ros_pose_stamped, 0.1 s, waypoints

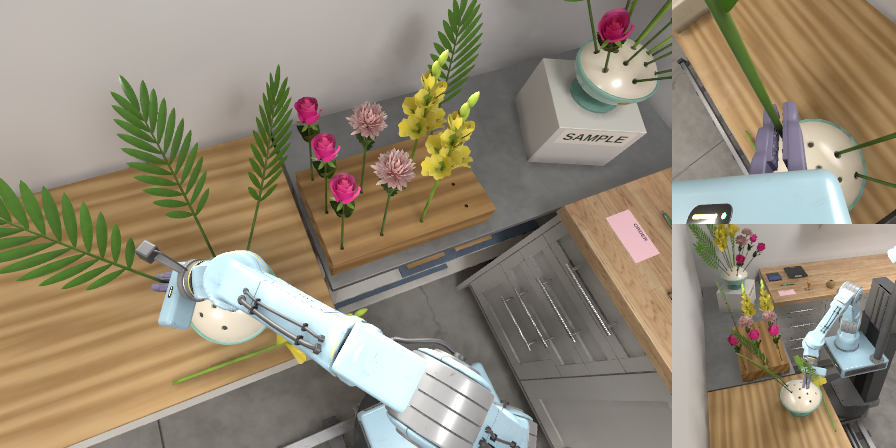R 534 490 1078, 40 69 -60, 87 -48 3, 5. Base. Camera 269 315 1793, 34 -20 -92, -36 -93 7
pose: {position: {x: 0.5344, y: 0.4898, z: 1.0779}, orientation: {x: -0.766, y: -0.460, z: -0.394, w: 0.217}}
gripper: {position: 0.0054}
base: {forward: 0.0000, left: 0.0000, turn_left: 0.000}

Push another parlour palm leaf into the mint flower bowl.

pose: {position: {x: 0.5334, y: 0.4928, z: 1.0757}, orientation: {x: -0.765, y: -0.458, z: -0.398, w: 0.216}}
gripper: {position: 0.0076}
base: {forward: 0.0001, left: -0.0003, turn_left: 0.000}
